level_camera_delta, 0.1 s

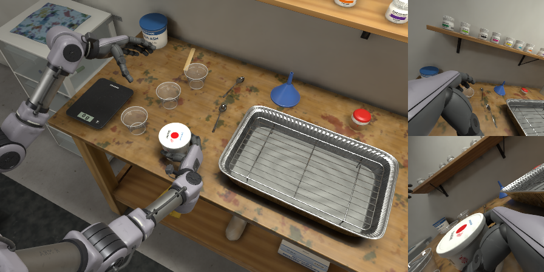R -88 901 639, -56 31 77, 78 -13 61, 87, tips 16 -11 123, 25 93 126, 5 89 125, -14 86 122, -36 86 110. L -185 663 756, 72 64 -26, -34 0 -94, 96, tips 15 23 117, 27 -116 118, 5 -117 119, -17 -117 116, -42 -112 96. Base. Camera 1811, 0 80 59, 100 0 0

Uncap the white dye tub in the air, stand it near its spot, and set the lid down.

R502496503500500500485t497510501i499492501m500486498r500498500l500500500 L503497500501501502500t500500500i500499500m500500501r500500500l500500500 B500500500
